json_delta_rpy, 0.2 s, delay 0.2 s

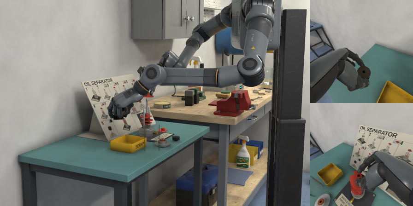R 541 -56 206, -2 60 -80, 99 -11 -10, 4, tips 17 32 123, 25 60 125, 6 45 63, -14 42 56. L 634 322 174, 22 -45 -86, -85 -53 6, 21, tips 18 -21 124, 26 -72 125, 6 -45 63, -14 -43 56. Base. Camera 445 1897 502, 3 -98 -17, -100 -3 0

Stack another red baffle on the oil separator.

{"right": {"position": {"x": 0.4, "y": 1.8, "z": -1.2}, "grip": 0.00}, "left": {"grip": 0.06}}
